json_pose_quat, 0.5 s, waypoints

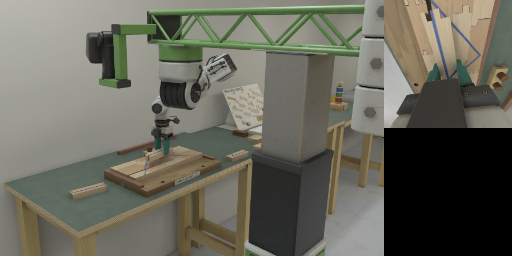R 732 -268 100, 0 1 -100, 99 14 0, 41. Base. Camera -564 865 677, 67 -69 -26, -72 -70 1
{"arm": {"position": [0.732, -0.268, 0.100], "rotation": [0.001, -0.655, -0.755, -0.004], "gripper": 0.041}, "base": [0.000, 0.000, 0.000]}

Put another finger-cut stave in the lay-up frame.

{"arm": {"position": [0.645, -0.403, 0.096], "rotation": [0.000, -0.694, -0.720, -0.003], "gripper": 0.031}}
